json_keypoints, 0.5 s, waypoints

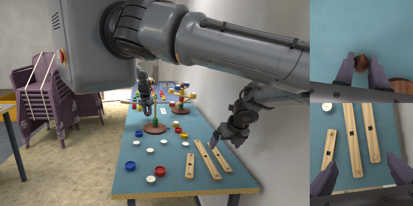R 429 -228 942, 22 39 -89, 87 -50 0, 94. L 469 419 851, 22 12 -97, 48 -88 0, 29. Base. Camera -167 -584 1336, 54 78 -33, 82 -57 1
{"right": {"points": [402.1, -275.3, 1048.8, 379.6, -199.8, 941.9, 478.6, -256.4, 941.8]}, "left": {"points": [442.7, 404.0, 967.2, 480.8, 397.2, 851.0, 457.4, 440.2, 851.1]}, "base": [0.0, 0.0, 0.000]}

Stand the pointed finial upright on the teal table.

{"right": {"points": [402.1, -275.1, 1048.7, 379.5, -199.6, 941.7, 478.5, -256.2, 941.7]}, "left": {"points": [384.1, 401.1, 947.3, 454.5, 412.6, 849.3, 441.9, 443.1, 849.4]}}
